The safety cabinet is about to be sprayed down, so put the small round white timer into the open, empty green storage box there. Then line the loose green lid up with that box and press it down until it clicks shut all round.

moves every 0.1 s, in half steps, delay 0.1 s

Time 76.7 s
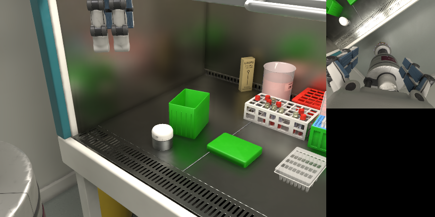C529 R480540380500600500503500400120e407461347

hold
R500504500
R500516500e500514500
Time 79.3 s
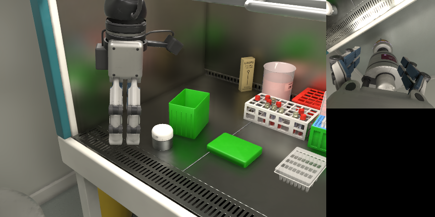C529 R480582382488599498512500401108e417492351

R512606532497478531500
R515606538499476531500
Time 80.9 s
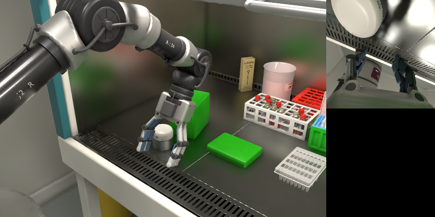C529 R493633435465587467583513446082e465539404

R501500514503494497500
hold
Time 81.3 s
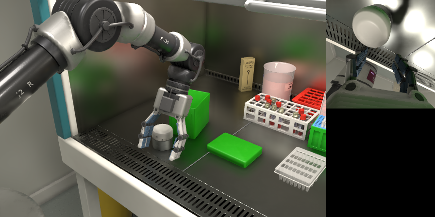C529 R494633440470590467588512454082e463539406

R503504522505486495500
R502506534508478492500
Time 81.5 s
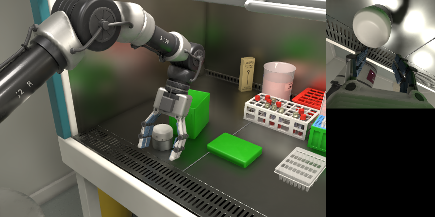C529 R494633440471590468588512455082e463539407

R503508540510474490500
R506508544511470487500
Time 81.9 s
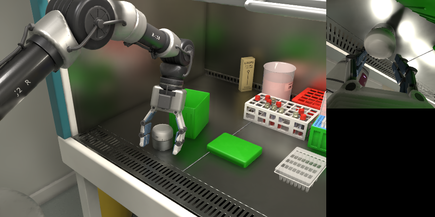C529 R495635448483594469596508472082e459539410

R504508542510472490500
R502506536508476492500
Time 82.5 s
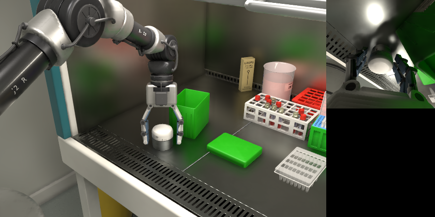C529 R496637459499597476600500497082e455539413

hold
R500500500500500500471
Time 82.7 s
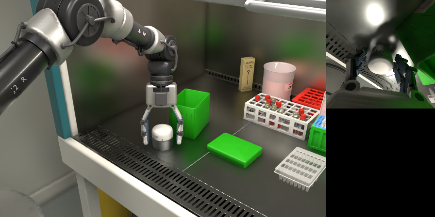C529 R496637459499597476600500497082e454539413

hold
hold
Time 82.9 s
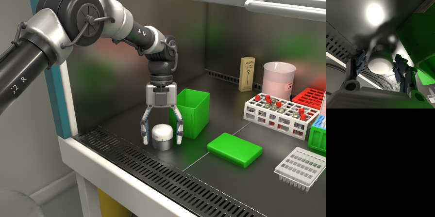C529 R496637459499597476600500497080e454539413

hold
hold
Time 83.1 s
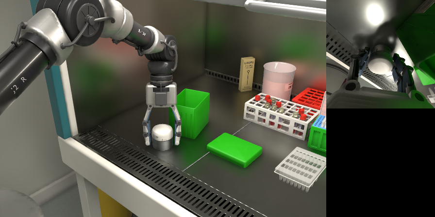C529 R496637459499597476600500498066e454539413

hold
hold
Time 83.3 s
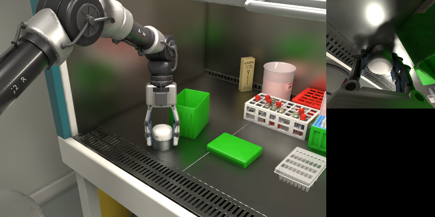C529 R496637459499597476600500497061e454539413

hold
R500490500498498500500
R502474500495492503500
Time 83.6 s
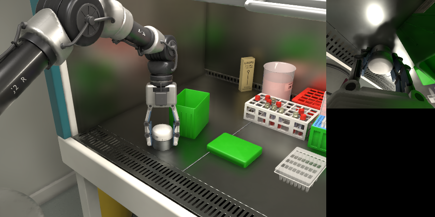C529 R496637459499597476600500497061e454539413

R505454497489482507500
R510440491486474509500
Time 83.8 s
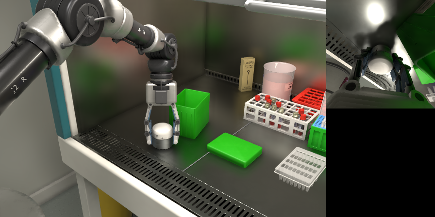C529 R496635459499597474600501500061e454539413

R519430494484468510500
R527424500485464507500
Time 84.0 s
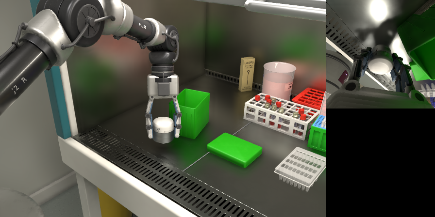C529 R497627458499595468599505512061e455541414

R532424507489462507500
R534426513493462504500
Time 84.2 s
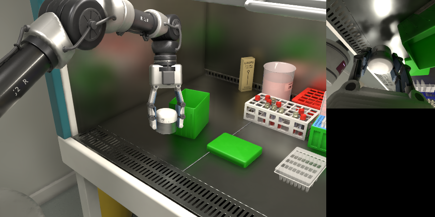C529 R500618459501593464596509525061e455543415

R534438521498462500500
R534452533504462499500
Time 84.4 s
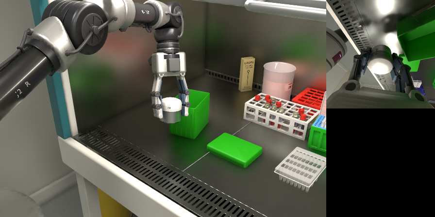C529 R503613460503593462593511534061e456545416

R532470540508462498500
R531486544511464495500
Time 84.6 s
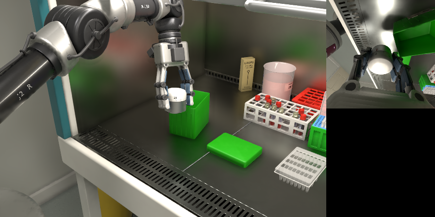C529 R507607463509593464587510547061e456548417

R530494551513462495500
R526502551515462494500
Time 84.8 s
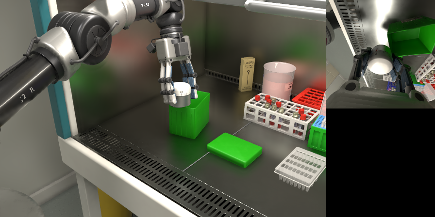C529 R511605469515594471579506561061e456552419

R527508553515464494500
R522508550513464495500
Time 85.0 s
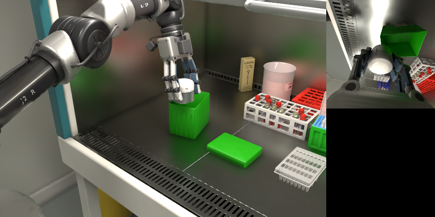C529 R513606473519595476572503570061e456552419

R520510551513464495500
R518508549513462495500
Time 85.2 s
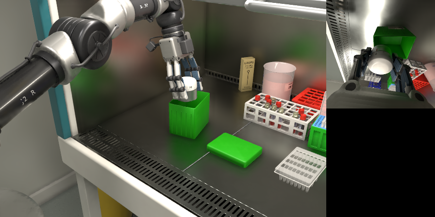C529 R515607478524596483562498578061e456554420

R513502538509470496500
R506500519
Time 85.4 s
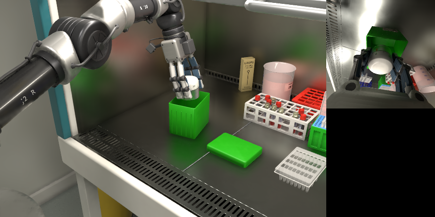C529 R517608483527596491551494586061e456553420

hold
R500500500502500500500
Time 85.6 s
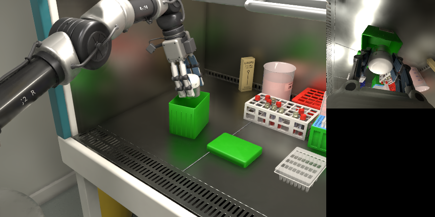C529 R518608486528596494545492589061e456554420

hold
hold
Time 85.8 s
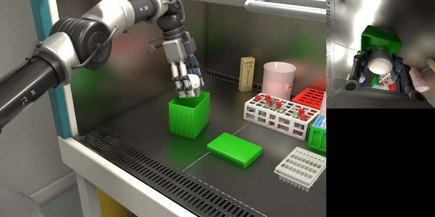C529 R518608486528596495545491589061e456553420

hold
R500520498
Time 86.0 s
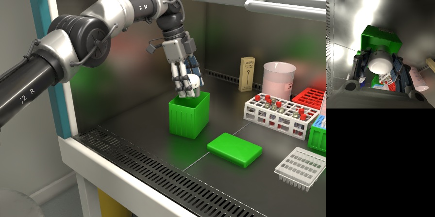C529 R518608486529596495545491589061e456552419

R500540498
R500556500
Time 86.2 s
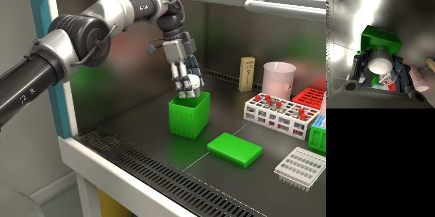C529 R518610485528596495545491589061e455552419

R500556500
R506538499500502500500
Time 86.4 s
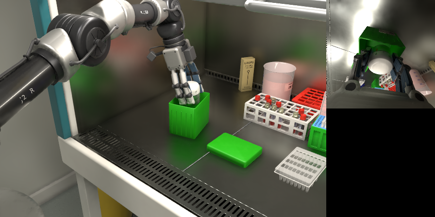C529 R518615485528596495545491589061e455552419

R512520497500504500500
R510522498
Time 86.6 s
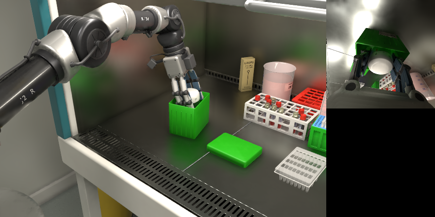C529 R518620485529596495545491589061e456553420

R502538500
R498552500
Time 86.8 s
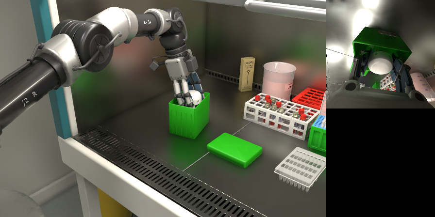C529 R520623485528596495547491588061e457556420

R498558500
R500548500
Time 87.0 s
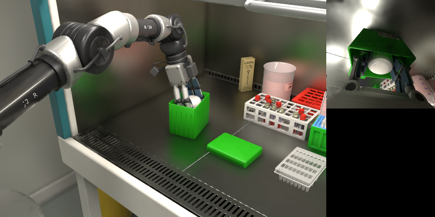C529 R519628485528596494547491588061e457557420

R500528500
R500512498
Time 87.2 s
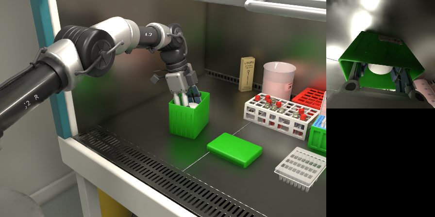C529 R519634485528596494547491588061e457559421

hold
R500500500
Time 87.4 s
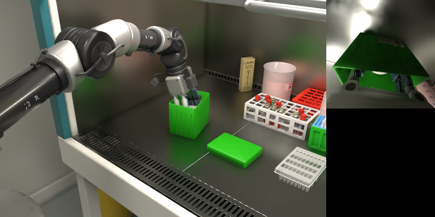C529 R519635485528596494547491588061e457559421

hold
hold
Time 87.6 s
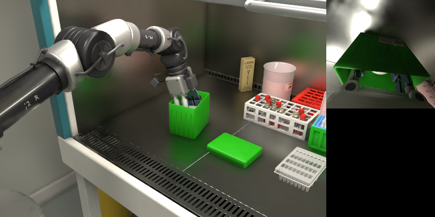C529 R519635485528596494547491588061e457559421

R500500500500500500510
R500500500500500500507
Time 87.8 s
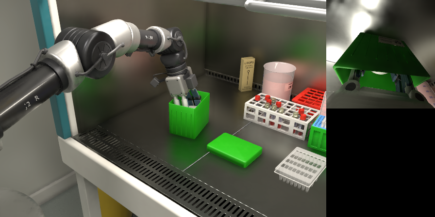C529 R519635485528596494547491588061e457559421

hold
hold
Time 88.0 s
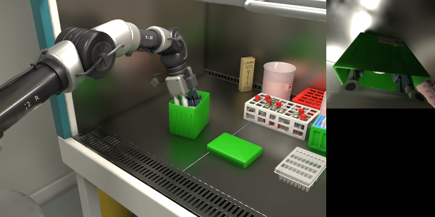C529 R519635485528596494547492588067e457559421

R500496500
R500472500
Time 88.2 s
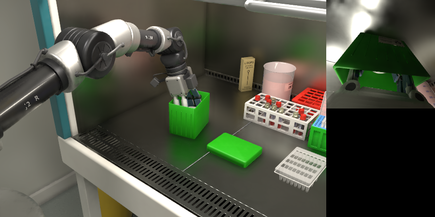C529 R519635485528596494547491588068e457559421

R500440500
R500412500
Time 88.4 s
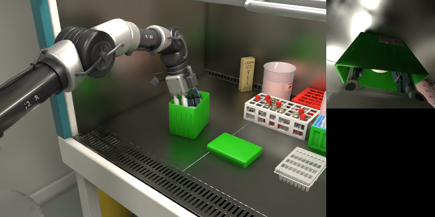C529 R519633485528596494547492588068e457558420

R500398500
R500406500
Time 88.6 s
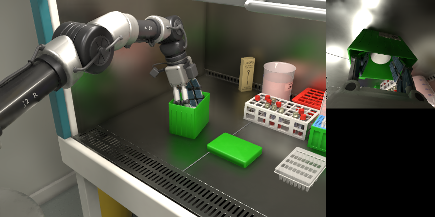C529 R519624485528596495547491588068e457555420

R505424495
R531456466498502502500
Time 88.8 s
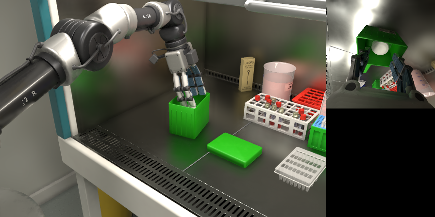C529 R519614485528596495546491588068e457554420

R563482434495502507500
R579510416494502512500
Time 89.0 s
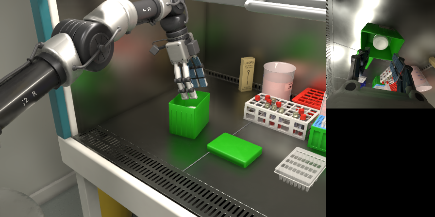C529 R521608483528596494547492588068e458554419

R571536418495502513500
R559558425497504513500
